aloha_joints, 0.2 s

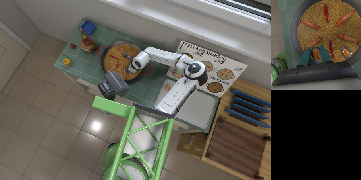R joints 29 98 -120 104 -79 36 -19, 738 220 875, 3 41 -91, 100 -8 0, 33. Torso joints 403. Base. Camera 306 27 2004, 25 9 -96, 30 -95 0
[0.512, 1.716, -2.091, 1.818, -1.387, 0.631, -0.338, 0.35, 0.403, 0.000, 0.000, 0.000]

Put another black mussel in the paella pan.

[0.431, 1.654, -2.045, 1.718, -1.318, 0.710, -0.543, 0.29, 0.403, 0.000, 0.000, 0.000]
